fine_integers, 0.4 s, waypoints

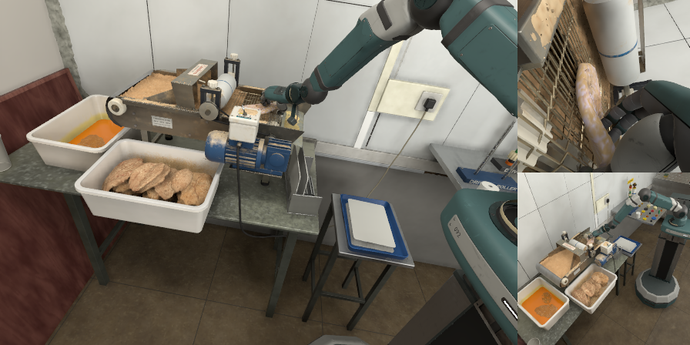R 417 -648 1051, -9 -61 -78, 85 -46 26, 43, tips 15 22 124, 20 85 125, 4 76 124. Base. Camera 514 280 1465, -7 -80 -60, -99 -1 12
41689,-64784,105125,22488,12138,-5362,4312,1544,2246,12373,2003,8481,12543,429,7635,12445,0,0,0

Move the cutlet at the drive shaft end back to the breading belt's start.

42027,-64999,105194,22934,12633,-5520,3083,1579,2628,12347,2106,7448,12543,429,7135,12445,3,0,3
